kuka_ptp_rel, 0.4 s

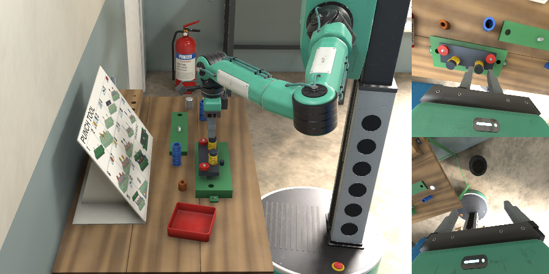R joints 112 54 -92 118 -71 98 -115, 477 -241 336, 0 0 -100, 0 -100 0, 110. L joints 51 84 -59 131 81 -86 56, 394 392 125, 0 0 -100, 17 -99 0, 34. Torso joints 652. Base. Camera 233 1751 962, 11 -84 -53, -99 -14 2

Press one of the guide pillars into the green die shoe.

R: PTP_REL {A1 0.08, A2 0.02, A3 0.05, A4 0.04, A5 0.08, A6 0.06, A7 0.05}
L: PTP_REL {A1 9.79, A2 -13.39, A3 0.36, A4 -8.82, A5 2.04, A6 -11.25, A7 2.41}
